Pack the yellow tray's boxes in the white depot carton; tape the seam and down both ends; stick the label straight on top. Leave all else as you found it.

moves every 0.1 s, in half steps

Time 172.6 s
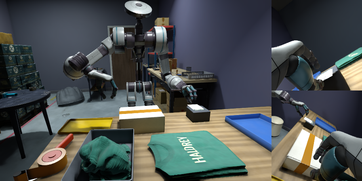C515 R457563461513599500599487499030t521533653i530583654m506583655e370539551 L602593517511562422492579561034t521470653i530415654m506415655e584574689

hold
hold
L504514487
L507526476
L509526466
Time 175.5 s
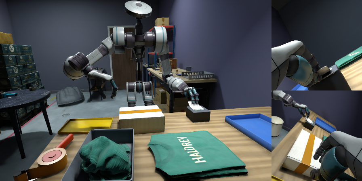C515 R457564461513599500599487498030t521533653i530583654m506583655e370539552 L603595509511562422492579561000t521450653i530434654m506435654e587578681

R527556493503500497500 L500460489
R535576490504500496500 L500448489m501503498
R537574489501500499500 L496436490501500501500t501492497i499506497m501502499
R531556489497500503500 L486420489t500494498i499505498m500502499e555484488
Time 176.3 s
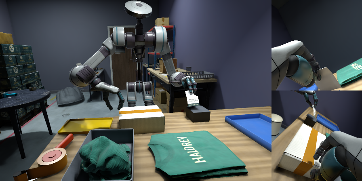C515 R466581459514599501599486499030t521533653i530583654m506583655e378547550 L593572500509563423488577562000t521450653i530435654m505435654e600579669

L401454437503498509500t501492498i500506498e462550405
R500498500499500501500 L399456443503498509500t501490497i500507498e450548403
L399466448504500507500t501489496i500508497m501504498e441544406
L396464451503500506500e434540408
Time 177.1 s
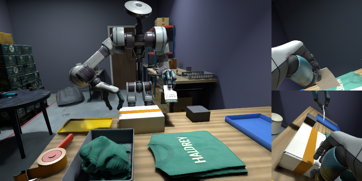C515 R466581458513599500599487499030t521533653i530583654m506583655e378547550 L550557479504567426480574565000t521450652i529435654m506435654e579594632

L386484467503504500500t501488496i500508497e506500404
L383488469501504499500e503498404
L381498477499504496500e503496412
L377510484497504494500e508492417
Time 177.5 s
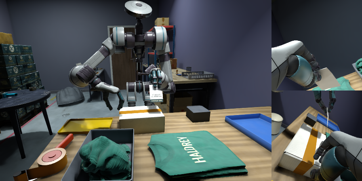C515 R466581459513599500599487499030t521533653i530583654m506583655e378547550 L527555472504567426482573565000t521450652i530436654m506436654e578594614

L383528498493504490500e503492443
L397552512487504484500e502496476
L421576522486504483500e497502511
L452584519490502487500e503504528
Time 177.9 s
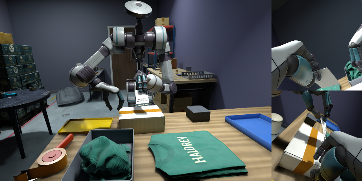C515 R466581459513599500599487499030t521533653i530583654m506583655e378547550 L506564474509561421490579560000t521450652i530436654m506436654e578593607

L479578515e503502534
L494570517t501490497i499507497e508502534
L498564521t500493498i499505498m500503499
L498556521
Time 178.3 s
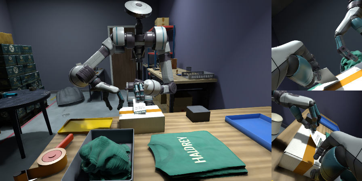C515 R466581459513599500599487499030t521533653i530583654m506583655e378547550 L504578477510559420493581559000t521450653i529435654m506436654e579594614

L497544517
L497542514
R500502500 L499532510
L500516506
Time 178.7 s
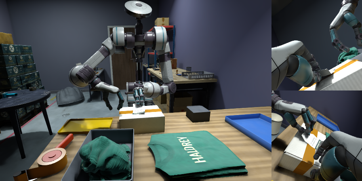C515 R466581459513599500599487499030t521533653i530583654m506583655e378547550 L503586480510559420493581559000t521450653i529435654m505435655e579594618

hold
Lt500491497i500506498m501504498
Lt501490496i500507497m501505497
Lt501489496i500508497m501506497
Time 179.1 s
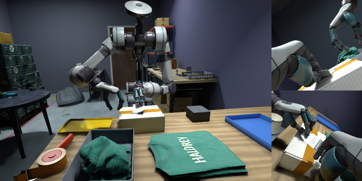C515 R466581459513599500599487499030t521533653i530583654m506583655e378547550 L503586481510559420493581559000t521449652i530436654m506434655e579594619

L500502497499490510500
L500500497497480523500e452508508
L499500499496474530500
L500500497496472530500
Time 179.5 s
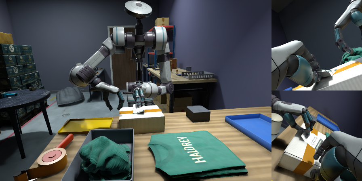C515 R466581459513599500599487499030t521533653i530583654m506583655e378547550 L503586480511559420477580555000t521449652i530436654m506435654e572595620

L499500496497474528500
L499500496498476527500
L499502499500484517500
L500502500
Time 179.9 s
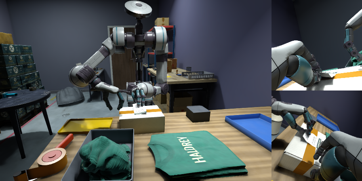C515 R466581459513599500599487499030t521533653i530583654m506583655e378547550 L503586480513559421456575549000t521449652i530436654m506434655e560596622

hold
hold
hold
Rt506502500i500506501m500501500
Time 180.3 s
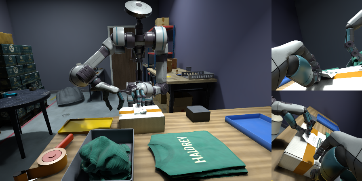C515 R466581459513599500599487499030t521533653i530583654m506583655e378547550 L503586480514559421456575549000t520449652i530436654m506434655e559596622

Rt534516497i501529501m500515504
Rt558540483i504559491m500555503
Rt556561463i506576473m500577490
Rt526571448i506558469m501582468
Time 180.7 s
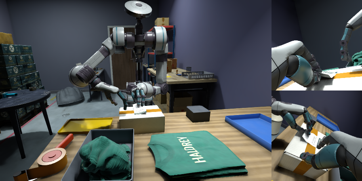C515 R466581459513599500599487499050t580569638i534643646m505636658e378547550 L503586480514559421456575549000t520449652i530437654m506434655e559596622

Rt493559454i504531476m501551470
Rt483534473i502512488 Lt503490497m501508496
Rt489511493i501506493m500508492
Rt493503499 Lt503491497i500506498
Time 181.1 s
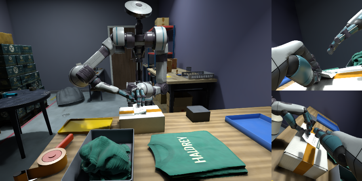C515 R466581459513599500599487499034t576626592i538676621m506688628e378547550 L503586480514559421456575549000t520449652i530437654m506434655e559596622

R503512503t496501501 L500502497504498504500e504500490
R510534510t496502500 L501502496511496511500t503490497i499507497e507498476
R518554516t498501499 L503502494517496517500e510498465
R522564520t501500499 L503504494520494520500e510498462
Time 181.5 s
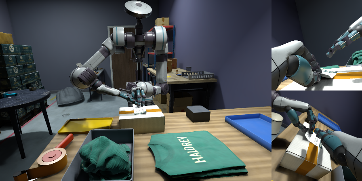C515 R467586460513599500599487499035t574627592i538677619m506690626e379549552 L503586480512564424451570552000t520450652i530437654m506434655e560596618

R520564520t496502500 L503506494521494519500e499498467
R517558517t495502500 L503506494520494517500e495498472
R514546514t499501500 L504506496515496513500e499498479
R511542514 L501508499
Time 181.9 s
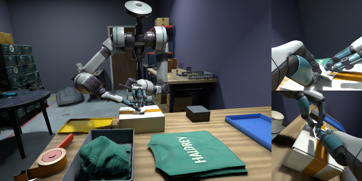C515 R471598464513599500599487499034t571629592i538677619m506690626e380554555 L504586479507574433442558557000t520449652i530437654m506432655e561595612

R507532507
R504528504t502499500
R501528501t501500500i500499502m501496505 L501508499t502495499i500504499m500505498
R501528501t499500500i500499502 L504506496t499500500i500501500m500501500
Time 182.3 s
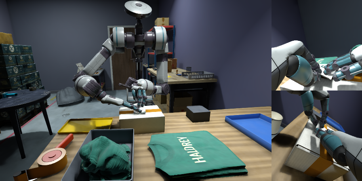C515 R472602465517598500598483498038t574627592i538679617m505694620e381556558 L503586479506574433441557558000t520449652i530436654m506432655e561595612

R503530500m502494507 L507504493t500501500i500499500m500499500
R504532501t499500500i500496505 L509502492t500502500
R504532501t498501500m502493509 L507502490i500500499m500499499
Rt498501500m501489514 L504494493t499502500i500500499m500499499
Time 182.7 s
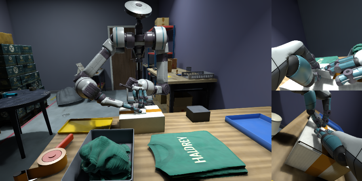C515 R472605465521598500598479498041t574627592i538682613m507696617e382557559 L505587478506575434441556558000t520450652i530433654m506430655e561595611

Rt499501500m500487515 L503492503t499506500i500496499m500495499
Ri499493509m500487516 L501492516t500511500i499489500m500492500
Ri499492510m499488514 L500496525t501514500i499488501m500493500
Rm499487514 L497496531t500514501i500493501e504502518
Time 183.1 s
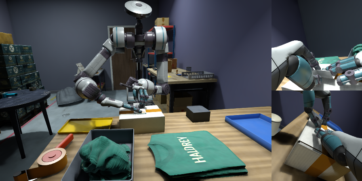C515 R473605465522598499598478499040t573628592i538682614m508695619e382558559 L505586481506575434441556558016t521460653i530424654m506423655e561595613

Rt501500500i499490512m498487515 L496496530t501503501e506502517
Rt499500500i500489512m499487515 L496498530e503502520
Rt501500500i500488513m498486515 L496498521t500497500m500503498e500500517
Rm498485517 L499498510t500498500i500502500e499500507
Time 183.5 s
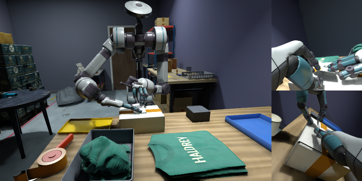C515 R473604465522598499598478499039t575627592i537679617m508694620e382558559 L504585487506575434441556558023t521463653i530422655m506419655e562596617

Rt499500500i500489512m497484517 Lm500504498e497500500
Rt499500500m497484517 Lm500501500
Rt498501500i500489511m497483518
Rm497482518 Li500499500m500499501
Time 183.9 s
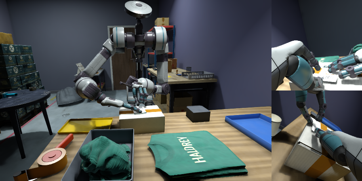C515 R473604465522598499598478499037t573628592i537678619m507693622e382558559 L504585487506575434441556558020t521463653i530422655m506422654e562596617

Ri501489511m497481519
Rt500499500m497481519 L499502496
Rt501500500m497481519 L499504493
Rt499500500m497480519
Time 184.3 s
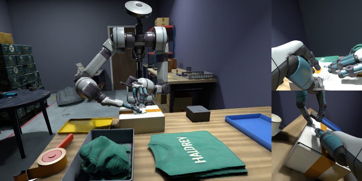C515 R473604465522597499597478499036t573628592i537677619m507692623e382558559 L504585487506575434441556558021t521463653i530422655m506422654e562596617

Rm496480520
Rt499500500m496479520
hold
R493524501i501491510
R493510501m496479520 L497498500500508492500
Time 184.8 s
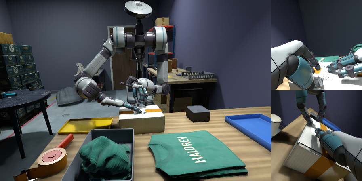C515 R473604465523597499597477499035t572628592i537676620m507691624e382558559 L504585487506575434441556558021t521463653i530422655m506422654e562596617

R493490501m496478520 L496494501500516483500
R493474504 L494492503497522477500
R493468513i501495505 L496492504499522476500
R491478534i500500499m500484513 L494492506499524476500e559490486
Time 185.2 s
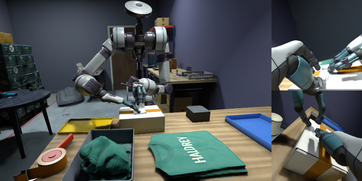C515 R472598466518598499598482499025t572628592i538668629m502679637e380555558 L503584487508573432457564564021t521463653i530422655m506422654e570595616

R490492552i500505494 L493492507499524476500e561488482
R493516552i499508492m502493505 L496494507497524475500
R495534538i499507493m503497502 L494496508497524477500
R497544520m504499501 L497494506499522479500
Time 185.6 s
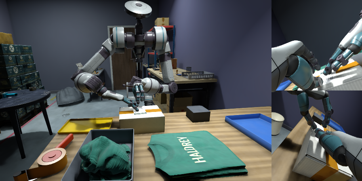C515 R471598474516599499599484498028t572628592i537676621m500677638e375554564 L502581489509571430479570568021t521463653i530421655m506422654e582593612

R497546511i500501498m505497503 L499498504499520482500
R499546507m505496504 L499500501500512489500
R503546506m506497504
R504538504m507496504
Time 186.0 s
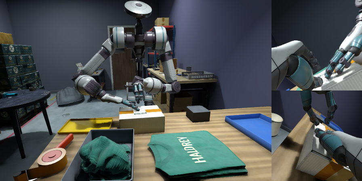C515 R470603475520598498598480497035t572628592i537677619m501690625e375556567 L502581489509570429492572569021t521463653i530421655m506422654e587591611

Ri500500501m508494507
Rm509491510
Rm509490511
Ri500497504m508489513 L501500499
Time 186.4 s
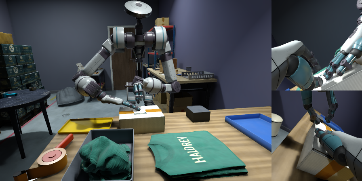C515 R471604475521598499598479497038t572628592i538680617m505693621e375557567 L502581489509570429491572569021t521463653i530421655m506422654e587591611

Rm508488513
Ri500496504m507487514
Rm507486515 L501500501
Ri499496504m507486516
Rm506485516
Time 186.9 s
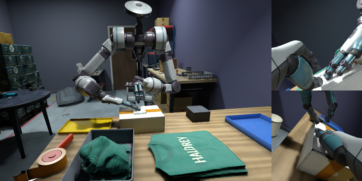C515 R471604475521598499598479497037t572628592i538679617m507693622e376557567 L502581490509570429491572569021t521463653i530421655m506422654e588591611

Rm506484516
Ri499496505m506483517
Ri499496505
R499508507m506483518
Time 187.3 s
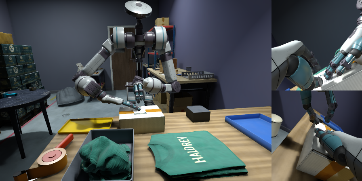C515 R471604475521598499598479497037t572628592i538678618m507692622e376557567 L502581490509570429491572569021t521463653i530421655m506422654e588591611

R497486506i499496505m506482518 L500500497
R490464501i499496504 L501500496
R480446494i500499501m504484515 L500500497
R458438486i500502497m501488511 L500506492
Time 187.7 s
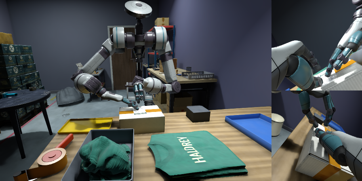C515 R469597475517599500599483498027t572628592i537674623m512678638e373553565 L502581489509570429491572569021t521463653i530421655m506422654e588591611

R434436475i501503497m498499501 L502516479
R414438470m495512489 L503526475e506496486
R407440468m495515486 L502532482
R415446471m497510490 L502526487
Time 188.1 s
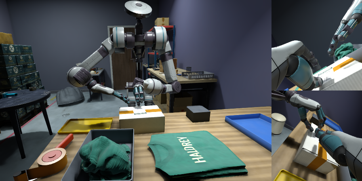C515 R454584469514599500599486499033t572628592i538677620m508685631e367545563 L503585485509570429491572569021t521463653i530421655m506422654e588591609

R435458477m499505494 L502516487
R459476487 L503508483
R482490493 L504508479
L504508479
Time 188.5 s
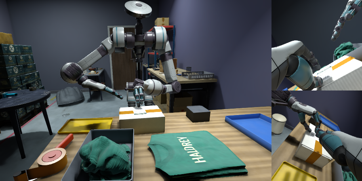C515 R444578467514599500599486499035t572628592i538677620m507690626e364540562 L503586483509570429491572569019t521461653i530421655m506422654e587591607

hold
Lt500502500
hold
L500506494
hold
Lt500503501
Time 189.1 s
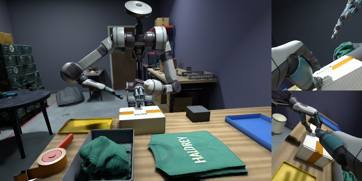C515 R444578466513599500599487499035t572628592i538677620m507690625e364540562 L503586481509570429491571569020t521462653i530421655m506422654e587591607

R500504497
R500506497
hold
Lt501503501
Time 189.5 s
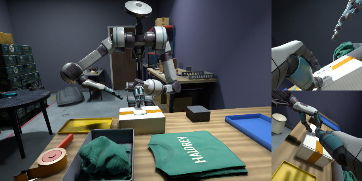C515 R444578466513599500599487499035t572628592i538677620m507690625e364540562 L503586481509570429491571569020t521462653i530421655m506422654e587591607

R500502497
hold
L500506497
L500500506
L498490518
L500470528e506500509
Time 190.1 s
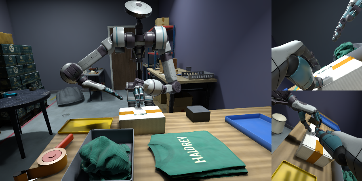C515 R444579466513599500599487499035t572628592i538677620m507690625e364541562 L503585483509570429491571570022t522464654i530421655m506422654e587591608

L507452533t500503501i500499500m500498500e511498506
L537446526t500504500i500495500m500495500e534490506
L565450517t500506499i500492500m500492500e558484513
L589454511t500506499i500492500m500492500e576476515
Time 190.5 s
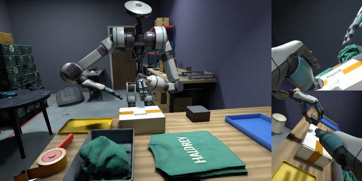C515 R444578466514599500599486499035t572628592i538677620m507690625e364540562 L511574488509570429491572569033t522469653i530415655m506415654e594589609

L596458509e583472516
L595458508e586466516
L588460509e582464515
L571466506t500501500
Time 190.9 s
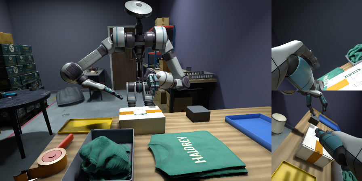C515 R444578466514599500599486499035t572628592i538677620m507690625e364540562 L530566490508570429491572569039t522472653i530412655m506412655e611583612

L551480506
L527488502
L510496501
hold
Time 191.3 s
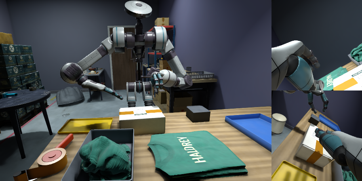C515 R444578466513599500599487499035t572628592i538677620m507690625e364540562 L535564490509570429491572569040t522472653i530412655m506412655e617580614

hold
hold
R513520496 L479512496t500497500i500504500m500504500
R527542490 L452522491t500493500i500506500m500507500
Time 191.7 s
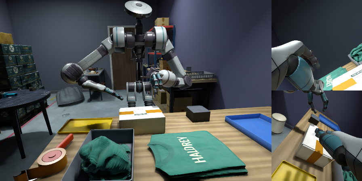C515 R446580465514599500599486499035t572628592i538677620m507690625e365541562 L532565490509570429491572569036t522471653i530414655m506414655e615580614

R544570485 L422536487t500496500i500506500m500505500e431534481
R548578481 L405542484t500496500i500506500m500505500e418536477
R544576485 L398546485t500497500m500504500e410534477
R533566490 L400546487t500496500i500503500m500504500e411532481
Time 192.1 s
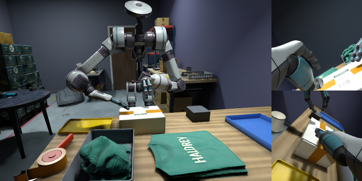C515 R455595462513599501599487499035t572628592i538677620m507690625e373548559 L514573487509570429491571569024t522465653i530421655m506420655e599587610

R517552497 L411542487t500496500e424522482
R508544500 L429540485t500497499i500503499e441516485
R500536500 L461540483t499500500i500500499e468508490
R501534501 L483542483t499500500
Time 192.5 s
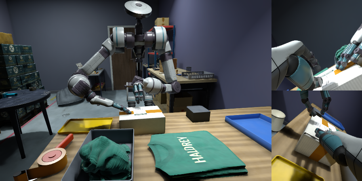C515 R456602462515599500599485499038t572628592i538679618m508694621e376552559 L502581484509570429491572569020t522463653i530423654m506422655e587591607

R501536501i500499500m498497504 L500538483i500499501
R503536503i500498502 L503528486
R503532503i500497504 L504520487
Ri500497504m498492511 L503510483
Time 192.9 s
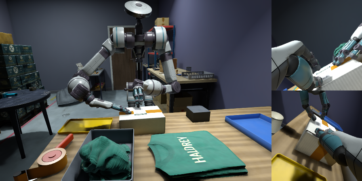C515 R456605462521598499598479498041t572628592i537682613m507697616e377554561 L502586482509570429491572569018t521460652i530422655m506422655e586591607

Ri500495506m499489514 L504506479
Ri501494507m499489513 L503504477t500503501
Ri501494507m499487515 L504506479499500499500t501502501
Ri501492510m499487515
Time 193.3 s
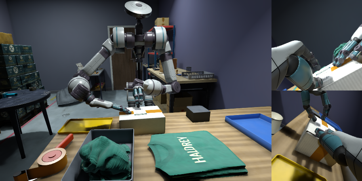C515 R457605462521598499598479498039t572628592i536680615m506695618e377555561 L502585481508570429491571570021t521464653i530422655m506422655e586591606

Ri502492510m500489513 L504510482
Ri502494508m500488514 Lt501499501
Ri502492510m500487515
Ri502491510m500486516 L504506487
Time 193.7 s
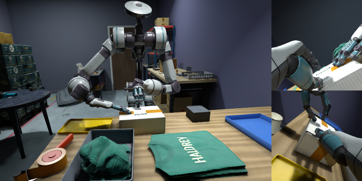C515 R457605462522598499598478498039t572628592i537680616m506694620e377555561 L502585481508570429491571570021t521464654i530422655m506422655e586591605

Ri503490511m500485516 L503500497t502498500
R500512497m500484517 L503486509e507498504
R499492499m499484517 L503464523e508498506
R496470501i501491510m499484517 L521446527t500502500i500498500m500498500e523494509
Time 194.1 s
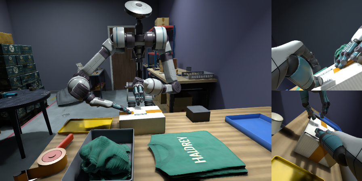C515 R457603462520598500598480499034t572628592i539675622m507690625e377554560 L502581484509570429492572569020t522462654i530422655m506422655e587591606

R493454501m498484516 L552446524t499506500i500494500m500494500e547488513
R479442501i500495505e472460488 L579450515t499509500i500491500m500491500e569480513
R462434504i499504495m499490509 L592454511t499508500i500492500m500492500e581474516
R442428504i499507493m500506494 L596456509e583468516
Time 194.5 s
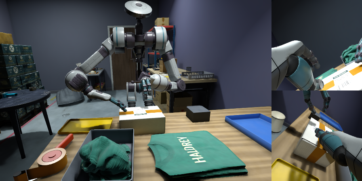C515 R451591462514599499599486499025t572628592i539672625m505674640e372548559 L518571487509569429492572569038t521471654i530413655m506413655e599588609

R432430508i499507493m501511490 L593458509e586464516
R435440508i499503496m501512489 L582466509e575466516
R449452505m501508492 L562472506e556472512
R469472503 L540486503
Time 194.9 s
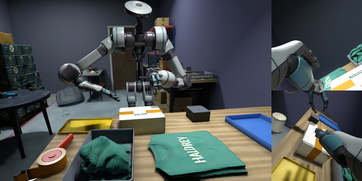C515 R440579464514599500599486499034t572628592i538677620m506688627e364540562 L533564488509569429492572569040t521472654i530412655m506412655e614581612

R486490500 L517494500
R496500499
L500502500
hold
hold
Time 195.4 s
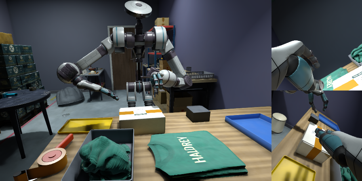C515 R439578463514599500599486499035t572628592i537677619m507689626e363539562 L534563488509569429492572569040t521472654i530412655m506412655e616580612

hold
R500502503 L499504501
hold
hold
hold
